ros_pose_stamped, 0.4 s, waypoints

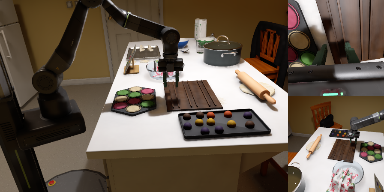R 583 -247 82, -1 -1 -100, 83 -55 0, 42. Base. Camera 65 -1125 503, 36 83 -42, 90 -42 -7
pose: {position: {x: 0.5827, y: -0.2475, z: 0.0821}, orientation: {x: 0.882, y: 0.472, z: -0.004, w: 0.001}}
gripper: {position: 0.0419}
base: {forward: 0.0000, left: 0.0000, turn_left: 0.000}

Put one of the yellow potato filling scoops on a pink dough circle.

pose: {position: {x: 0.5811, y: -0.2505, z: 0.0823}, orientation: {x: 0.882, y: 0.472, z: -0.002, w: 0.000}}
base: {forward: -0.0412, left: -0.0878, turn_left: -0.004}
